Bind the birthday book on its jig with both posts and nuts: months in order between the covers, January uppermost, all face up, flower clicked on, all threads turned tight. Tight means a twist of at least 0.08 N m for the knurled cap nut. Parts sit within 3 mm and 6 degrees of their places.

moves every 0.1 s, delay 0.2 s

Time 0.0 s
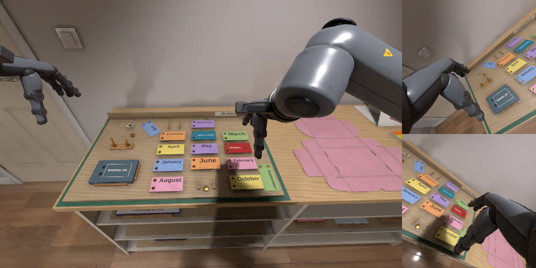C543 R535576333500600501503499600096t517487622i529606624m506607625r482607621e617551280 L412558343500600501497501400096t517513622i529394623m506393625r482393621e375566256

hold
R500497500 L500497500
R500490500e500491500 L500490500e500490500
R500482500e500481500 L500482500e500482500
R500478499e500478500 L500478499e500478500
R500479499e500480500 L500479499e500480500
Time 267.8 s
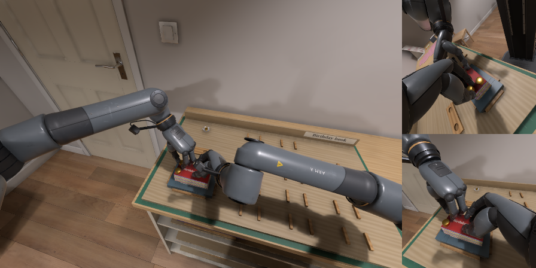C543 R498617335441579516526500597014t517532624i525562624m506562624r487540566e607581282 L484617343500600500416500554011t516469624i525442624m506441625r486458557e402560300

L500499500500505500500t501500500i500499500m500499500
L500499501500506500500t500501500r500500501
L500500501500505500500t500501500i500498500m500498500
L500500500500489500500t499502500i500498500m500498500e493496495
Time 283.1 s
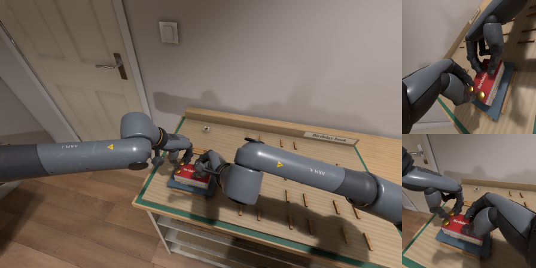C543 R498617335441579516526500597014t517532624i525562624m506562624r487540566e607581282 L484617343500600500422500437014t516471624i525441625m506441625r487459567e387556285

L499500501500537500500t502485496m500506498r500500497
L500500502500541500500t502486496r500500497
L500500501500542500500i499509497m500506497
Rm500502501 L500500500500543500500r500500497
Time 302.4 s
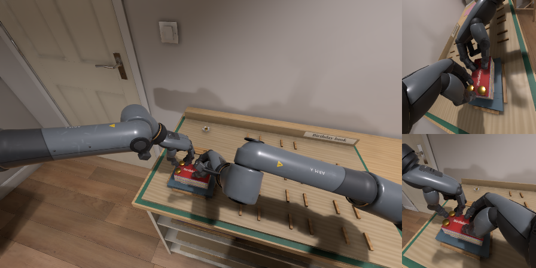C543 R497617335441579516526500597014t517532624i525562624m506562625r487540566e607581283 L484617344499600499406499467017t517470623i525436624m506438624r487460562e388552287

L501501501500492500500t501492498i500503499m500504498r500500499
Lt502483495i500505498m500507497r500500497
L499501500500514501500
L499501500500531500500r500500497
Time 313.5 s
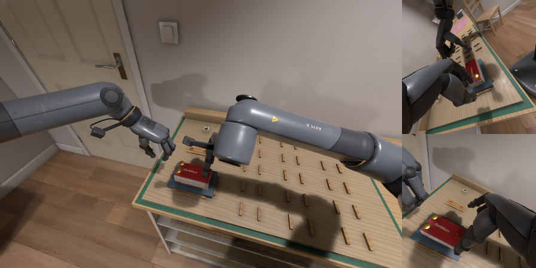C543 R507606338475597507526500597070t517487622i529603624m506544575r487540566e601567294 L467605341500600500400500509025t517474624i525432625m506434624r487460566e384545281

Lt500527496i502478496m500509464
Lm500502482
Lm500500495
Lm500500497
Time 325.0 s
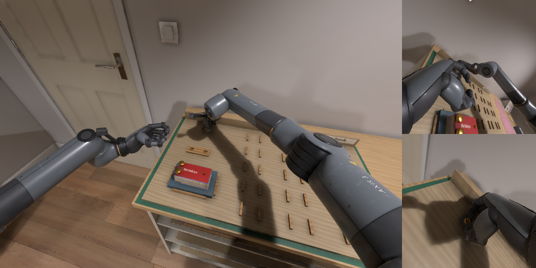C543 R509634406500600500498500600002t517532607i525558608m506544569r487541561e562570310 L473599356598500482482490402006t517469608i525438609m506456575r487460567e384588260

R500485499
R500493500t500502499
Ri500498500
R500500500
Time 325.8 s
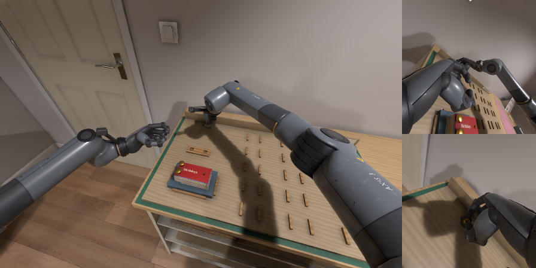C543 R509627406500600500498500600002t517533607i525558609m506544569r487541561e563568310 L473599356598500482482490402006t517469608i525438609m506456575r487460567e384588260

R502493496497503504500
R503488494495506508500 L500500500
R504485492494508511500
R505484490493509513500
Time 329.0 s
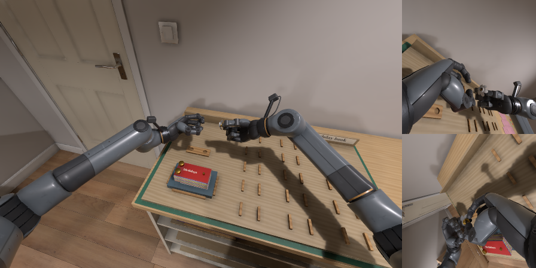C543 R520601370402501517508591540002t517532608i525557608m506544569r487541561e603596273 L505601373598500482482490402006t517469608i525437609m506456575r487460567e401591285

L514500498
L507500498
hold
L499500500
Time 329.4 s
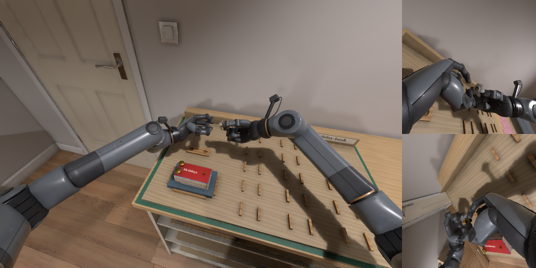C543 R520601370402500518508591540002t517532608i525557608m506544569r487541561e604597272 L512601372598500482482490402006t517469608i525437609m506456575r487460567e404589289

hold
hold
hold
R499499497501499498500 L494500501
R498500494502498496500 L485500502
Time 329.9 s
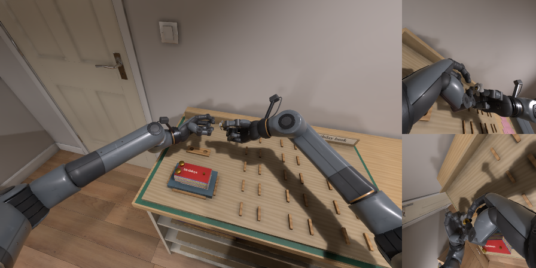C543 R520601370402501517508591540002t517532608i525557608m506544569r487541561e604597272 L513601372598500482482490402006t517469608i525437609m506456575r487460567e404589289

R497500491503496492500e503496502 L472501502
R496500489504494488500 L462502500
R495498489505492486500t500503499i500498500 L460506492
R495499489505491485500 L462509484
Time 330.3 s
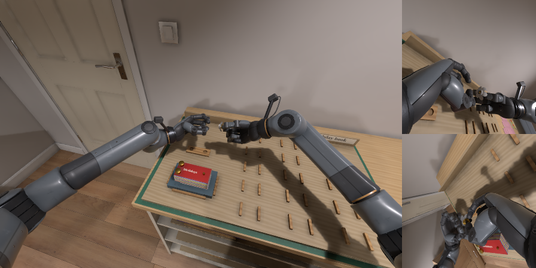C543 R519601368401504515510590542002t517532608i525557608m506544569r487541561e605596272 L509601373598501482482490402006t517469608i525437609m506456575r487460567e401591286

R495499489506491484500 L467511478e483505470
R495499489506492484500 L473512476e485504471
R496499491506492485500 L481510480e490504477
R496499491505491485500 L487507487e495503485
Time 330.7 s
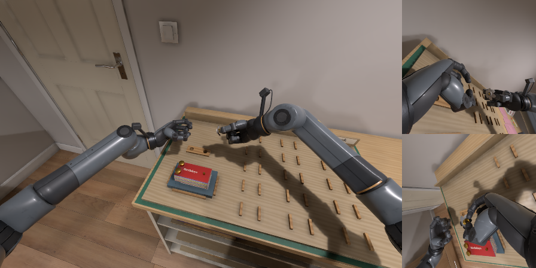C543 R517602362404528503525582552002t517533608i525557609m506544569r487541561e607589276 L491605367598501483483489402006t517469608i525437609m506456575r487460567e394593274

R496499491505491484500
R496499491506491484500 L499501499
R496499492506492485500
R495499492506492485500
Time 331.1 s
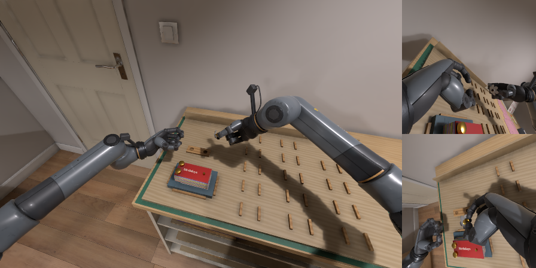C543 R516602358413549495536569562002t517533608i525557609m506544569r487541561e608583280 L484609361598501482483490402006t517469608i525437609m506456575r487460567e391594267

R495499491506491484500
R495499491505491484500
R495499491505492485500
R495499491506492485500
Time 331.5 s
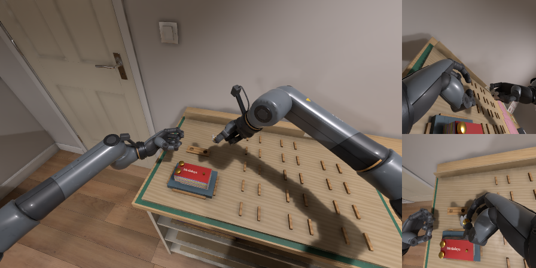C543 R514603355426566491541556572002t517533608i525557609m506544569r487541561e607576285 L484609361598500482482490402006t517469608i525437609m506456575r487460567e391595267

R495499491506491484500
R494500490506491484500
R494500490506492485500
R495500490505492485500e489493512
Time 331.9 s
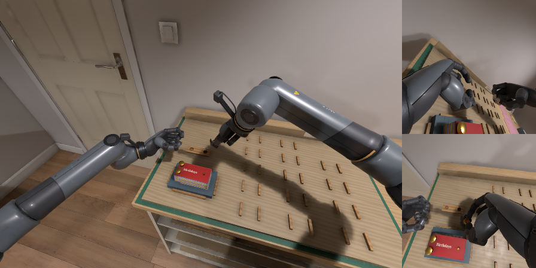C543 R513603351447584489543537582002t517533608i525557609m506544569r487541561e604571291 L484609361598500482482490402006t517469608i525437609m506456575r487460567e391595267

R495500489505492485500
R494501488506491485500
R493501488506491484500
R493503487505492484500
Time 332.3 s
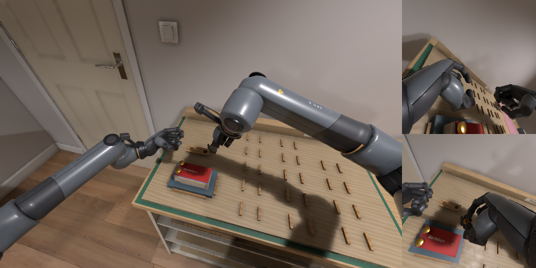C543 R511603346469595491539521590002t517533608i525557609m506544569r487541561e600566296 L484608361598500482482490402006t517469608i525437609m506456575r487460567e391594267

R493505487505492486500
R493506488504493488500
R494509489503496493500
R494512490501498497500
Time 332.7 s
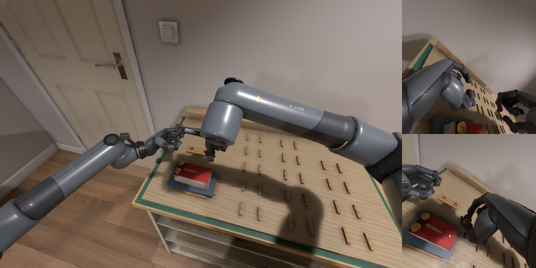C543 R509604341493600497530505595002t517533608i525557609m506544569r487541561e594562301 L484608361598500482482490402006t517469608i525437609m506456575r487460567e391594267

R494516492500500499500
R494517493
R495516494e496500502
R496512496e496494503
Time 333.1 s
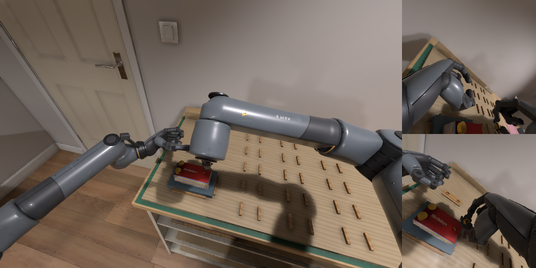C543 R507609337500600500526500597002t517533608i525557609m506544569r487541561e590563303 L484608361598500482482490402006t517469608i525437609m506456575r487460567e391594267

R498507498
R499502499
L500499500
hold
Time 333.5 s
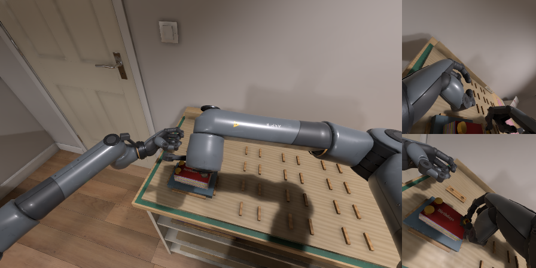C543 R505615335500600500526500596002t517533608i525557609m506544569r487541561e589563304 L484608361598500482482490402006t517469608i525437609m506456575r487460567e391594267

R500500500
R500501500498500500500
R500503500496500501500
R500503500496500501500
R500503500496500501500
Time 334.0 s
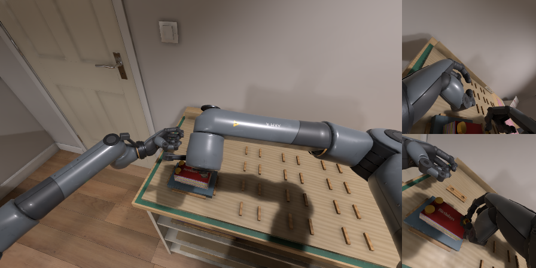C543 R505615335500600499526501596002t517533608i525557609m506544569r487541561e589563304 L484608361598500482482490402006t517469608i525437609m506456575r487460567e391594267

hold
hold
R500500499
hold
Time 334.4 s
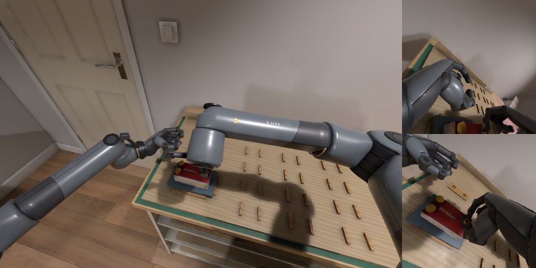C543 R505616335499600493526507596002t517533608i525557609m506544569r487541561e589564303 L484608361598500482482490402006t517469608i525437609m506456575r487460567e391594267

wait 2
R500501500
R500502500
R500503500
R500503500
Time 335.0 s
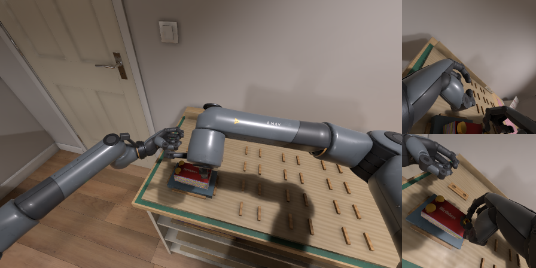C543 R505617335499600494526507596002t517533608i525557609m506544569r487541561e589564303 L484608361598500482482490402006t517469608i525437609m506456575r487460567e391594267

R500503500
R500503499502500500500
R500503499503500500500
R500502499503500499500
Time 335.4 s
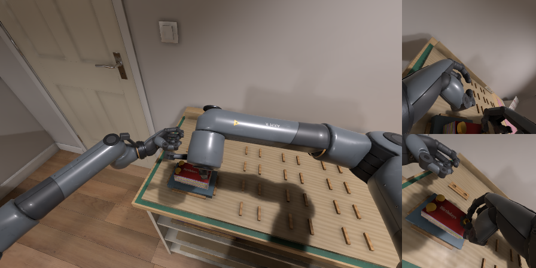C543 R505618335499600494526507596002t517533608i525557609m506544569r487541561e589564303 L484608361598500482482490402006t517469608i525437609m506456575r487460567e391594267

R500502499503500499500
R499502499503500499500
hold
hold
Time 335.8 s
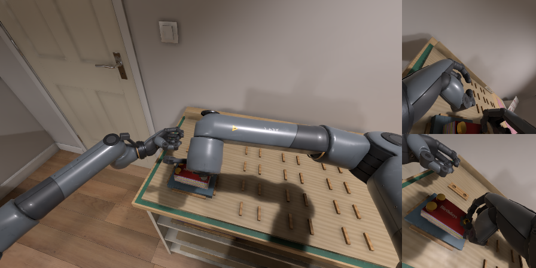C543 R505619335499600498526503596002t517533608i525557609m506544569r487541561e588564303 L484608361598500482482490402006t517469608i525437609m506456575r487460567e391594267

hold
Rt501503499i500497498m500500499r500500499
hold
Rt501504499i500496498m500500498r500500498
Rm500500498r500501498
Rm500500498
Rm500500498
Rr500500499
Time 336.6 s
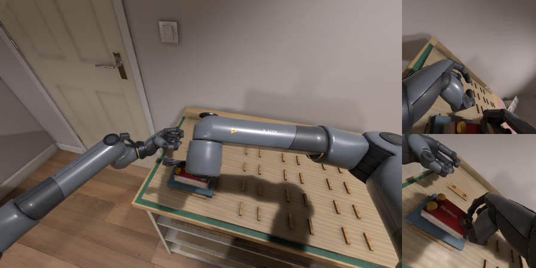C543 R505619335500600500526500597002t517533608i525557609m506544567r487542559e588564304 L484608361598500482482490402006t517469608i525437609m506456575r487460567e391594267

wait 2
R500504500
R500507500
R501509500
R501512500
R501513500
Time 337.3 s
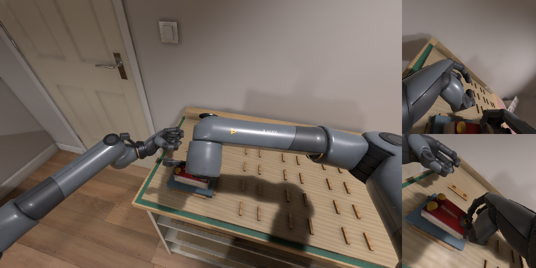C543 R505619335500600500526500597002t517533608i525557609m506544565r487542558e588565304 L484608361598500482482490402006t517469608i525437609m506456575r487460567e391594267

R500514500
R501513500
hold
R501512500499500499500
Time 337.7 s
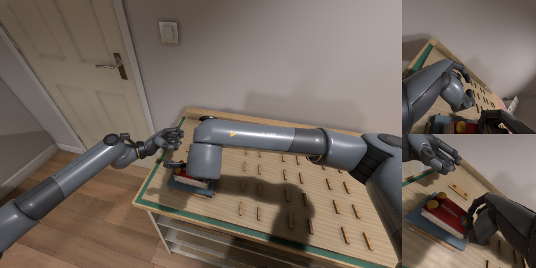C543 R505621335499600500526500597001t517533606i525557608m506544565r487542558e588565304 L484608361598501482482490402006t517469608i525437609m506456575r487460567e391594268

hold
hold
hold
hold
hold
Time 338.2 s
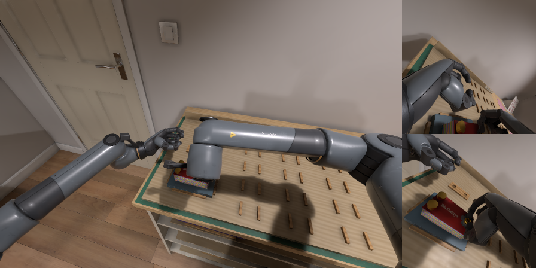C543 R505621335499600501526499597001t516533606i525557607m506544565r487542558e588566304 L484608361598501482482490402006t517469608i525437609m506456575r487460567e391594268

hold
hold
hold
hold
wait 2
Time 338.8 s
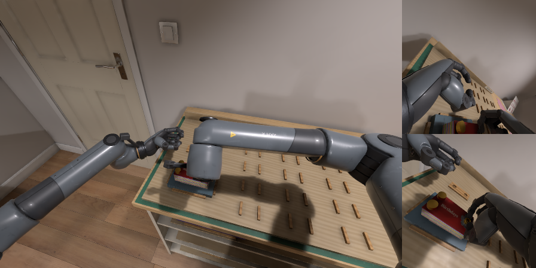C543 R505621335499600501526499597001t516533606i525557607m506544565r487542558e588566304 L484608361598501482482490402006t517469608i525437609m506456575r487460567e391594268

R501506500
R501501500
R501498500
R501496500
hold
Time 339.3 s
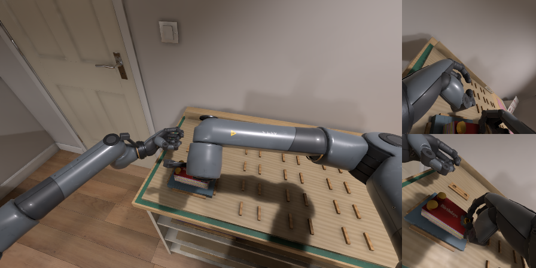C543 R505620335500600500526500597001t517533607i525557608m506544565r487542558e588565304 L484608361598500482482490402006t517469608i525437609m506456575r487460567e391594267

R500499500
hold
hold
R500499500
R500498500
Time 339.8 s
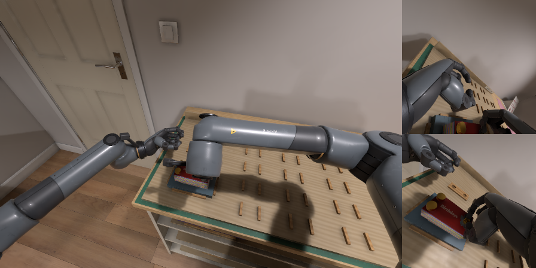C543 R505620335500600500526500597001t517533608i525557609m506544565r487542558e588564304 L484608361598500482482490402006t517469608i525437609m506456575r487460567e391594267

R501498501
R501498502
hold
hold
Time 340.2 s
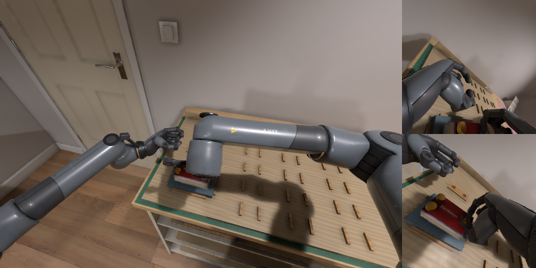C543 R505619335500600500526500597001t517533608i525557609m506544565r487542558e588564304 L484608361598500482482490402006t517469608i525437609m506456575r487460567e391594267

hold
R500503500
R500505500
R500504499
hold
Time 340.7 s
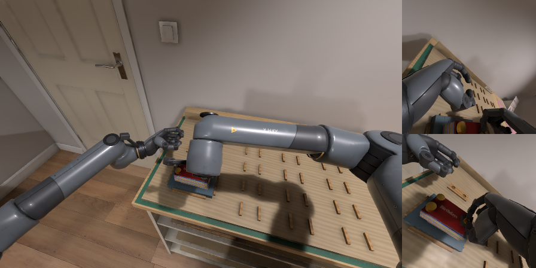C543 R505619335500600500526500597001t517533608i525557609m506544565r487542558e588564304 L484608361598500482482490402006t517469608i525437609m506456575r487460567e391594267

hold
hold
R500500500t500502499i500498499
R500498500t500500501i500499500
R500498500t500499500i500501500
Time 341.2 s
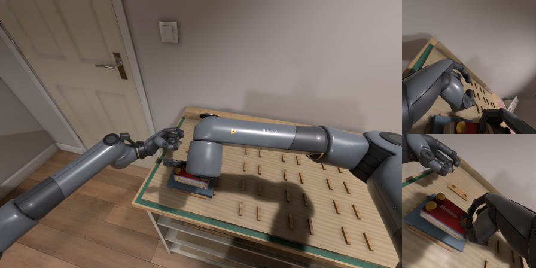C543 R505620335500600500526500597001t517533608i525557609m506544565r487542558e588564304 L484608361598500482482490402006t517469608i525437609m506456575r487460567e391594267

R500497500t500498500i500502500 L499499499t500503500i500497500
R500492500t500497500i500503500 L493496497t500509501i501492500
R501486500t500499500i500502500m500500502r500499502e500496500 L486492493t500514500i501487500
R502480501t501494500i501507500m500499505r500499505e504495499 L478487489t500514504i501483505
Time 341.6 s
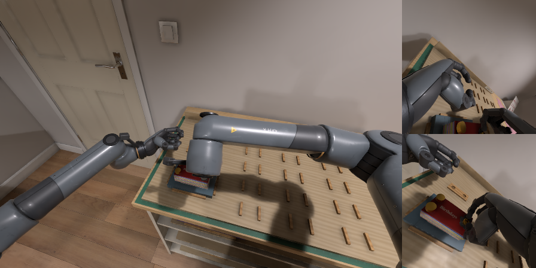C543 R505619335500600500526500597003t517532608i525558609m506544565r487542558e588564304 L484608360598500482482490402008t517471608i525436609m506456575r487460567e391594267

R505475502t500490501i501511500m500499507r500499505 L471483486t500514507i501487507
R513470507t501485500i502516500m500500506r500499505 L469481485i501491507
R520466511t500483506i501517505m500500505r500499504 L470482485t500506504
R525464514t500486507i501514507 L476485488e493498479
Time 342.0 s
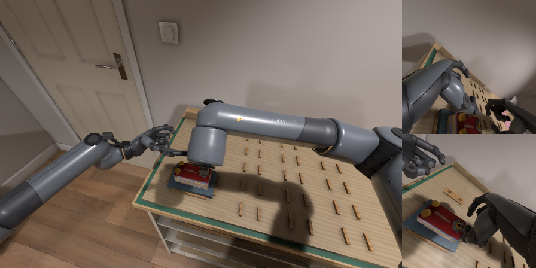C543 R506611336500600500526500597011t517527608i526565609m506543570r487541562e590561303 L475603357598501483483490402030t517485611i527420613m506456575r487460567e386591260

R525466514m500500502r500500502 L483490491
R519475511 L491495496
R511484507t500499501i500501501 L497498499
R505493504
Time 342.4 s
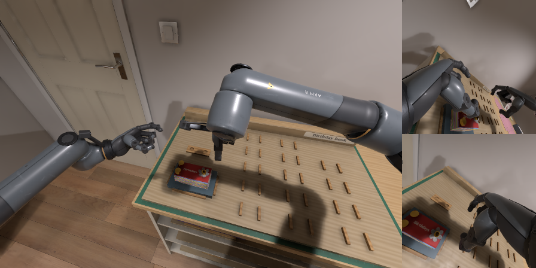C543 R516596341500600500526500596037t517509615i527583616m506543574r487540566e598553299 L464597351598501483483489402038t517491615i527416617m506456575r487460567e382588252

hold
hold
R500500499
L500500500
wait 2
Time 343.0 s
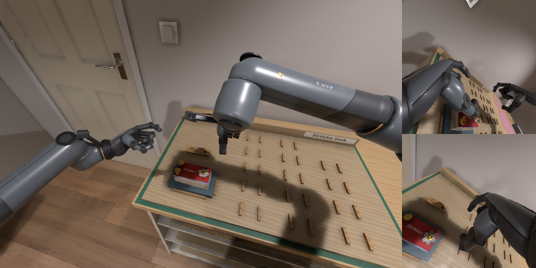C543 R519592343500600500526501596039t517508616i527584617m506543575r487540567e600551298 L464596351598500482482490402038t517491615i527416617m506456575r487460567e382588251

L499500500
hold
hold
hold
hold
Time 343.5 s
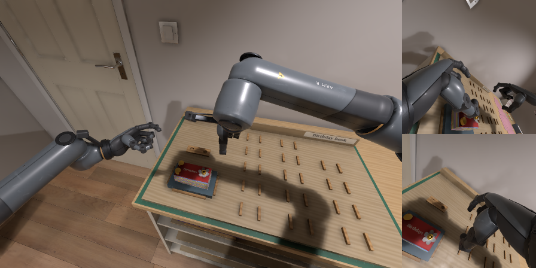C543 R519592343500600500526500596039t517508616i527584617m506543575r487540567e600551298 L463596351598500482482490402038t517491615i527416617m506456575r487460567e382588251

hold
hold
hold
hold
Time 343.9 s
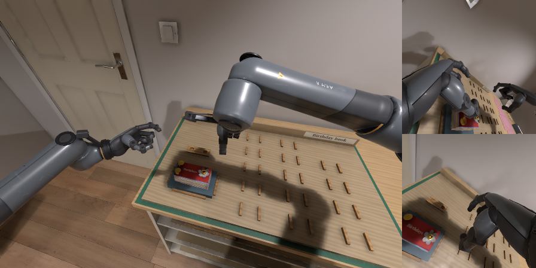C543 R519592343500600500526500596039t517508616i527584617m506543575r487540567e600551298 L463596351598500482482490402038t517491615i527416617m506456575r487460567e382588251

hold
hold
hold
hold
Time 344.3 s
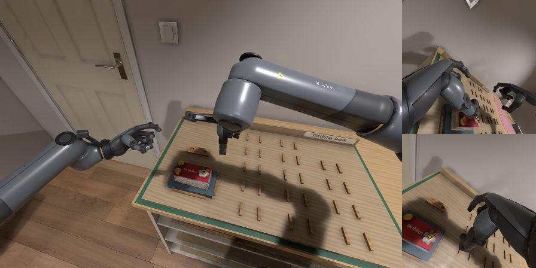C543 R519592343500600500526500596039t517508616i527584617m506543575r487540567e600551298 L463596351598500482482490402038t517491615i527416617m506456575r487460567e382588251

done
